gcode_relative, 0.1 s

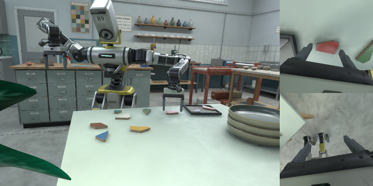R 325 -240 240, 0 0 -100, 0 -100 0, 110. L 282 460 28, 0 0 -100, 9 -100 0, 88. Base. Camera 1323 450 341, -96 -17 -21, -18 98 3

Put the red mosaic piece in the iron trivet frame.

T2 G91 G1 X0.4 Y-0.4 Z-1.5
